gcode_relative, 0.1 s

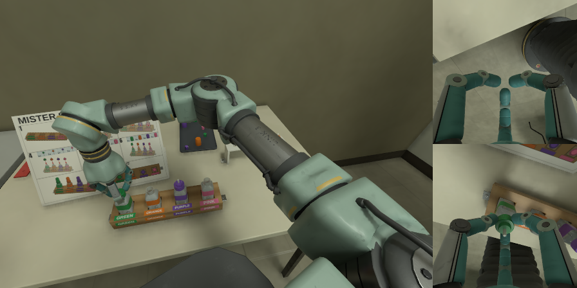R 520 26 117, 0 0 -100, -49 -87 0, 26, tips 0 -21 146, 19 10 146, -17 11 146. L 398 288 206, 0 0 -100, -19 -98 0, 15, tips 0 16 132, 14 -8 132, -14 -8 132. Base. Camera 99 -42 571, 66 -40 -64, -52 -86 0

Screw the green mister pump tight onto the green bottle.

T1 G91 G1 X0.0 Y0.1 Z-0.5 A-0.1 B-0.2 C-11.9 S10.9
T2 G91 G1 X0.0 Y0.0 Z0.0 A0.0 B0.0 C0.0 S15.7
